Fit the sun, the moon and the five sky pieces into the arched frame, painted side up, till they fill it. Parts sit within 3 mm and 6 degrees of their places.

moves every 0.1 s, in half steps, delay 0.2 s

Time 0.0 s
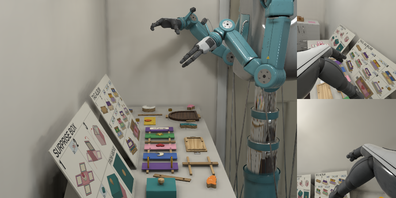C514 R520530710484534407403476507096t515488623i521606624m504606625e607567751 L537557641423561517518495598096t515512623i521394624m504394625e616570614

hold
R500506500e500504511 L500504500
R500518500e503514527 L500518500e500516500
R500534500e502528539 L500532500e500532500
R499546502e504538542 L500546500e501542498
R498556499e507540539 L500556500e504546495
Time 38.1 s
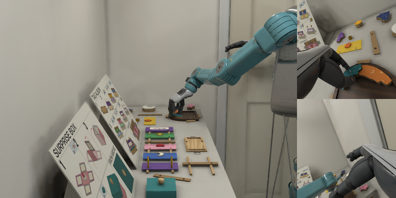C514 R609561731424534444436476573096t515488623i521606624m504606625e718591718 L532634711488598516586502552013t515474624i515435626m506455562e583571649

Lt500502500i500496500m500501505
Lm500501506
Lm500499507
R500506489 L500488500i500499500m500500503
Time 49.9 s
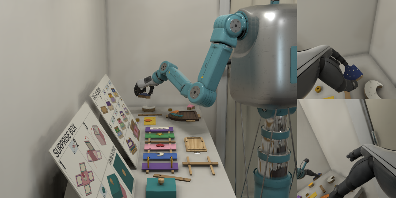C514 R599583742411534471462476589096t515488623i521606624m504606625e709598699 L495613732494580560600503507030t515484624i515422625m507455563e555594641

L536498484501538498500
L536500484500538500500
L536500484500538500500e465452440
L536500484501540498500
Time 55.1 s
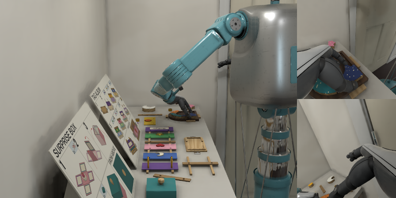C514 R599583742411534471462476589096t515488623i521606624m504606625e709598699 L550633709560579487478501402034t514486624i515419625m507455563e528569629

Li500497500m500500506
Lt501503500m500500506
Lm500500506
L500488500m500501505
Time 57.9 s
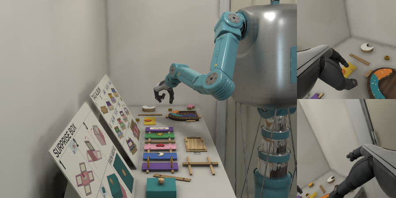C514 R599583742411535471462476589096t515488623i521606624m504606625e709598699 L517614700512590543595501470024t515481625i515426625m507457574e567578606

L473500492495462502500
L473502492494462500500
L473502492494460500500
L473502492494460500500e505532551
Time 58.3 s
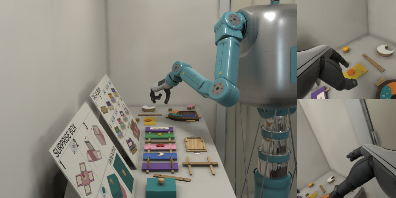C514 R599583742411535471462476589096t515488623i521606624m504606625e709598699 L511614698501591541600501494024t515481625i515426625m507457574e573587615

L472502494494462500500e498528551
L472502494494462500500e497526554
L472502494494460500500e496524556
L473504492494460500500e492522557
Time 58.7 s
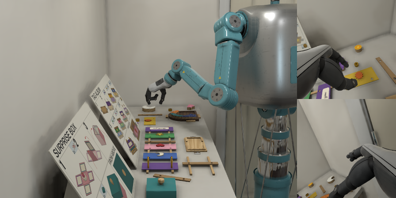C514 R599583742411534471462476589096t515488623i521606624m504606625e709598699 L504614696489593536597501526024t515481625i515426625m507457574e573594626

L473504492494462498500e484516554
L470504493494462498500e474512548
L470504493494460498500e473508550
L472504494494460498500
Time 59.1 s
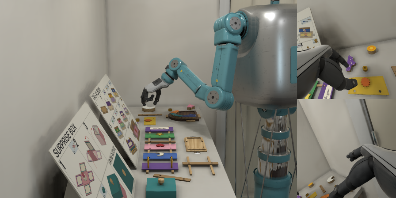C514 R599583742411535471462476589096t515488623i521606624m504606625e709598699 L498615694481594528585502553024t515481625i515426625m507457574e570597638

L472504494496462499500
L470506493497462497500
L470508493495460496500
L470506493495460496500
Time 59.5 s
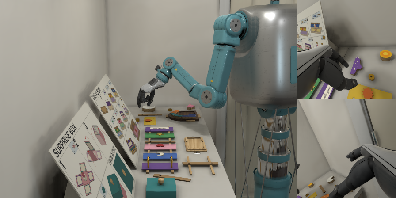C514 R599583742411534471462476589096t515488623i521606624m504606625e709598699 L492616693477595520569502572024t515481625i515426625m507457574e565598649

L472506494495462496500
L472508494497462497500
L470510493498460495500
L470510493498460495500
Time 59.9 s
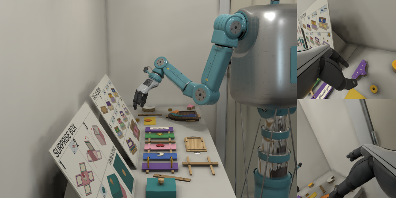C514 R599583742411535471462476589096t515488623i521606624m504606625e709598699 L486618691475597509542502591024t515481625i515426625m507457574e560597661

L470512493498462495500
L471514491500464496500e478480558
L474514495499468497500e483480558
L482518497499474497500
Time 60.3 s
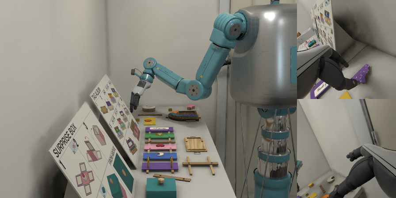C514 R599583742411535471462476589096t515488623i521606624m504606625e709598699 L480621689478597502519502598024t515481625i515426625m507457574e554593673

L486518497499482497500
L491514497500490500500
L496508499500496500500
hold
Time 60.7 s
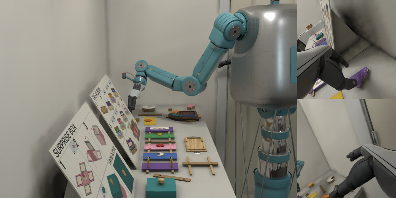C514 R599583742411535471462476589096t515488623i521606624m504606625e709598699 L477624688479598499505502600024t515481625i515426625m507457574e551590679

hold
hold
L496510500
L490522498
L482530497
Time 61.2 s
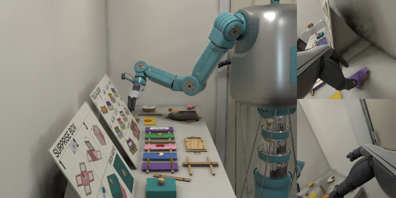C514 R599583742411534471462476589096t515488623i521606624m504606625e709598699 L477625688479598498504503600024t515481625i515426625m507457574e550590679

L475534497
L477532500
L483528500
L492522499
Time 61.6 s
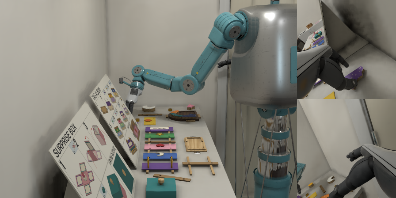C514 R599583742411535471462476589096t515488623i521606624m504606625e709598699 L473631688480598498504503600024t515481625i515426625m507457574e547588680

L498516499
hold
L500502500
hold
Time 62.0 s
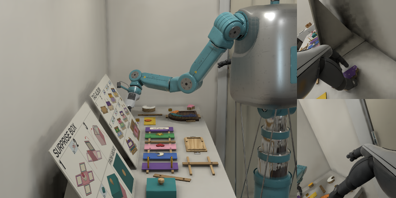C514 R599583742411534471462476589096t515488623i521606624m504606625e709598699 L471636688479598498504503600024t515481625i515426625m507457574e547588680

Lt500493500i500505500
Lt500488500i500510500
L500500500500498500500t500487499i500511500
Lt500498499i500501500
Lt500495498i500504498m500500499
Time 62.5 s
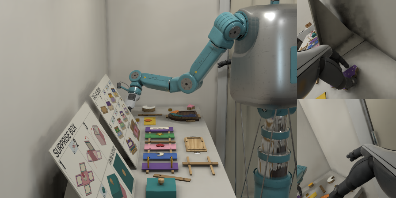C514 R599583742411534471462476589096t515488623i521606624m504606625e709598699 L471636688479598498504502600012t515472625i515433626m507457574e547587680

Lt501490497i502510497m500500497
Lt501487497i502512497
Lm500500497
Lm500500497
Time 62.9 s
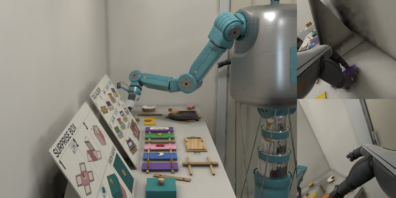C514 R599583742411534471462476589096t515488623i521606624m504606625e709598699 L471636688479598498503503600010t515471624i516434625m507456573e546587680

Lt501489497m500500497
Li501512497m500500497
Lm500500497
hold
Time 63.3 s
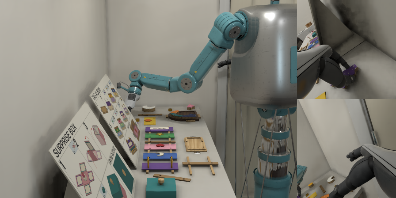C514 R599583742411534471462476589096t515488623i521606624m504606625e709598699 L471636688479598498503503600010t515470624i516434625m507456568e546587680

L500496500m500500497
L500478500500502500500
L502456501500506500500
L509442503500516500500m500499498
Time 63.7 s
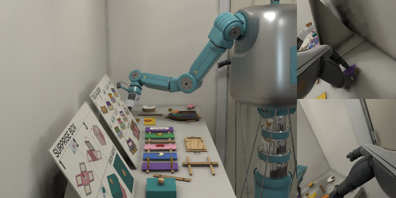C514 R599583742411534471462476589096t515488623i521606624m504606625e709598699 L471632688479598498504502600010t515470624i515434625m507456565e547587680

L517440506500526500500
L522450508500534500500
L522464508498538499500
L522476508498540499500
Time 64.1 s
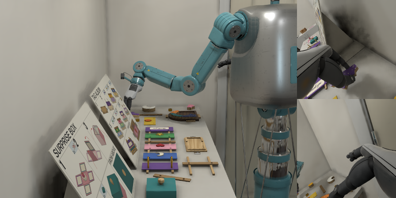C514 R599583742411534471462476589096t515488623i521606624m504606625e709598699 L475621689479598503525502597010t515470624i515434625m507455563e551591676

L522482508500540500500
L522486508500540500500
L522486508500540500500
L522488508500538500500
